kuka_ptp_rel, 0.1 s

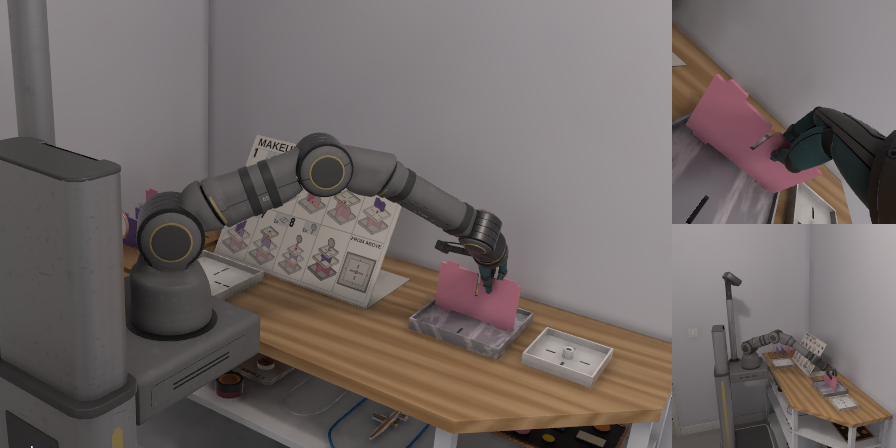R joints 44 58 0 61 59 39 -83, 580 -348 96, 20 4 -98, 98 -1 20, 0, tips 13 32 103, 18 42 105, 3 43 105. Torso joints 568. Base. Camera -763 -842 736, 79 51 -36, 56 -83 6

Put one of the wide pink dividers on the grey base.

PTP_REL {A1 0.10, A2 -0.16, A3 0.16, A4 0.45, A5 0.15, A6 -0.19, A7 -0.35}
